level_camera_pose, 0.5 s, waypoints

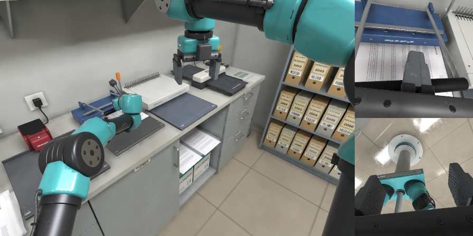R 52 208 510, 0 100 0, 95 0 30, 94. L -297 482 851, -55 37 75, 79 -6 61, 0. Camera 639, 0 57 82, 100 0 0
R513552377500600500595500530094 L426620463445537575579494561000

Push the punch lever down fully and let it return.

L422599467440514579579498561000
